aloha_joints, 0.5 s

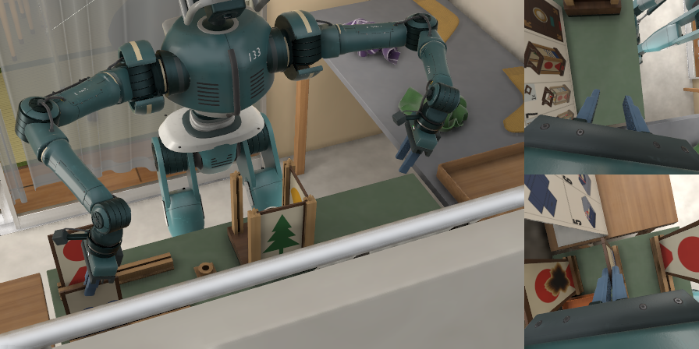R joints 114 55 -125 82 -93 88 114, 503 -456 183, -3 -35 -94, -100 1 3, 5. L joints 104 79 -103 103 -68 89 -86, 384 361 188, -12 -32 -94, -94 34 0, 42. Torso joints 375. Base. Camera 1559 -474 1378, -70 27 -66, 36 93 0
[1.807, 1.383, -1.794, 1.804, -1.181, 1.549, -1.506, 0.38, 1.988, 0.961, -2.174, 1.437, -1.615, 1.528, 1.990, 0.04, 0.375, 0.000, 0.000, 0.000]

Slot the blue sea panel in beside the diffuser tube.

[1.807, 1.384, -1.794, 1.805, -1.181, 1.549, -1.506, 0.38, 2.057, 0.985, -2.144, 1.497, -1.599, 1.591, 1.948, 0.00, 0.375, 0.000, 0.000, 0.000]
